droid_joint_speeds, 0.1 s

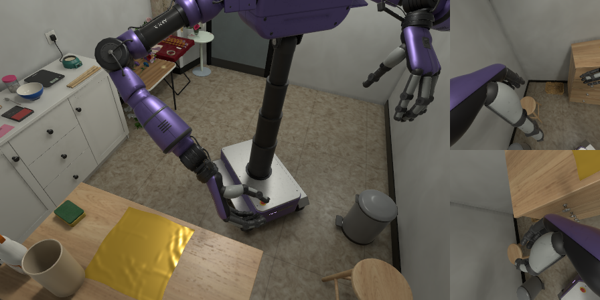R joints 12 72 -53 102 -91 3 -86, 665 -456 204, 44 88 -19, 54 -42 -73, 53, tips 26 42 217, 37 121 219, 7 122 219, -22 123 213, -48 127 191. L joints 78 33 -68 129 57 -90 83, 602 38 563, -7 -23 -97, -98 18 2, 168, tips 26 19 216, 37 -182 218, 7 -183 219, -22 -184 213, -49 -181 180. Torso joints 727. Camera 1113 -851 1118, -63 31 -72, 41 91 4

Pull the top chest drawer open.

[-0.01, -0.16, -0.31, -0.15, -0.72, -0.62, 1.21, 0.68, 0.000, 0.000, 0.000, 0.000, 0.000, 0.000, 0.000, 0.000, 0.000, 0.000, 0.000, 0.000, 0.000, 0.000, 0.000, -0.01, 0.00, -0.01, 0.00, -0.01, 0.01, 0.00, 0.00, 0.000, 0.000, 0.000, 0.000, 0.000, 0.000, 0.000, 0.000, 0.000, 0.000, 0.000, 0.000, 0.000, 0.000, 0.000, 0.007]
